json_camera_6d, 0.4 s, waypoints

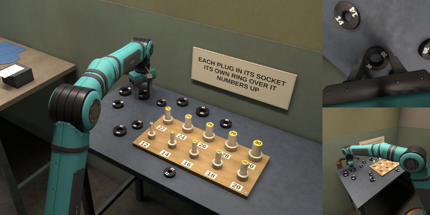R -82 -61 1529, 0 82 58, -80 34 -49, 58. Camera 830, 0 -82 -58
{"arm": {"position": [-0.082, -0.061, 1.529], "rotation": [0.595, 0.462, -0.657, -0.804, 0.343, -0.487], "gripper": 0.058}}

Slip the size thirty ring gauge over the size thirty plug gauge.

{"arm": {"position": [-0.054, -0.080, 1.481], "rotation": [0.585, 0.471, -0.660, -0.811, 0.335, -0.479], "gripper": 0.053}}
